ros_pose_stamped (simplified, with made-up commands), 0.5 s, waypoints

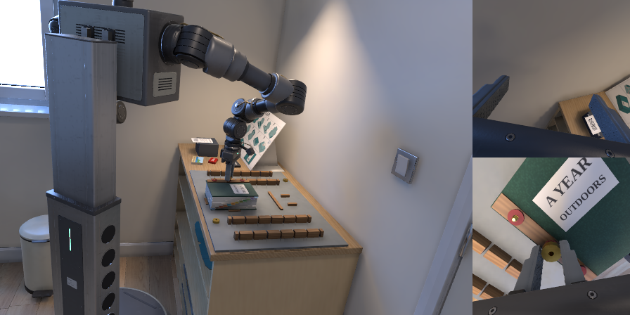R 370 -287 97, 0 0 -100, -99 -12 0, 24. L 584 342 435, 85 20 -49, 24 -97 2, 110. Base. Camera -857 -837 652, 87 37 -33, 43 -89 12
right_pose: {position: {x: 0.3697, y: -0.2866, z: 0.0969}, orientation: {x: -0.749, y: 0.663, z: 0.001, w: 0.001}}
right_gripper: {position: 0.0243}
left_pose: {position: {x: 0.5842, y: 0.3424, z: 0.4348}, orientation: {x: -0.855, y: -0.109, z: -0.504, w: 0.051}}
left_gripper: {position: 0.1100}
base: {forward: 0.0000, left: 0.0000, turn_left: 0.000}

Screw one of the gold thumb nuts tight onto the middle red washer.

right_pose: {position: {x: 0.3698, y: -0.2866, z: 0.0957}, orientation: {x: -0.253, y: 0.967, z: 0.000, w: 0.001}}
right_gripper: {position: 0.0000}
left_pose: {position: {x: 0.5843, y: 0.3418, z: 0.4344}, orientation: {x: -0.856, y: -0.107, z: -0.503, w: 0.052}}
